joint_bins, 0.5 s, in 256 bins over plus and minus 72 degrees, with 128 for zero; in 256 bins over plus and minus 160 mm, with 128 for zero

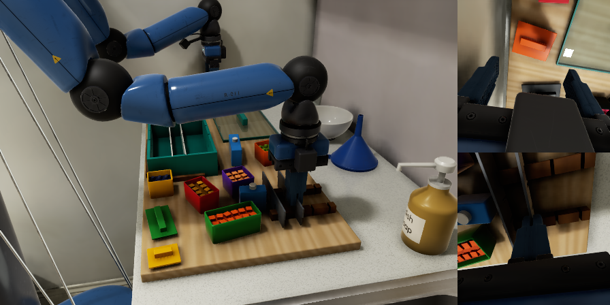R joints 8 27 71 0 -98 83, 590 -283 59, 0 0 -100, 100 0 0, 2. L joints 18 20 90 0 -110 -18, 529 357 107, 0 0 -100, 0 -100 0, 94. Torso joints 831. Base. Camera 369 -827 445, 16 88 -45, 98 -18 -2

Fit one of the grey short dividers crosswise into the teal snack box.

128 128 134 128 122 127 0 128 128 128 128 128 128 255 128 128 128 128
